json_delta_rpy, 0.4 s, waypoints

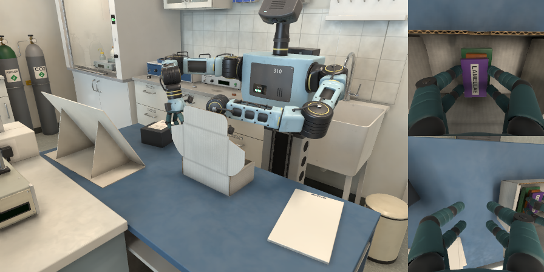R 448 -197 998, 0 21 -98, 0 98 21, 34, tips 19 -26 131, 19 25 131, -19 25 131, -19 -25 131. L 476 15 929, 0 0 -100, -1 100 0, 36, tips 19 24 131, 19 -28 131, -19 -27 131, -19 25 131. Base. Camera 1176 582 1407, -69 -62 -38, -67 74 1

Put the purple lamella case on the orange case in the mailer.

{"right": {"position": {"x": 0.1, "y": -0.5, "z": -0.1}, "rotation": {"roll": -0.9, "pitch": -0.2, "yaw": 0.0}, "grip": 0.30, "thumb": {"thumb_x": 0.0, "thumb_y": 0.0, "thumb_z": -0.2}, "index": {"index_x": 0.0, "index_y": 0.4, "index_z": 0.1}, "middle": {"middle_x": 0.0, "middle_y": 0.6, "middle_z": 0.3}, "ring": {"ring_x": 0.0, "ring_y": -0.4, "ring_z": 0.1}}, "left": {"position": {"x": 0.3, "y": 0.3, "z": 0.1}, "rotation": {"roll": 0.3, "pitch": 0.3, "yaw": 0.4}, "grip": 0.37, "thumb": {"thumb_x": 0.0, "thumb_y": 3.6, "thumb_z": 0.2}, "index": {"index_x": 0.0, "index_y": -3.5, "index_z": 0.0}, "middle": {"middle_x": 0.0, "middle_y": -3.5, "middle_z": 0.1}, "ring": {"ring_x": 0.0, "ring_y": 3.5, "ring_z": 0.1}}}
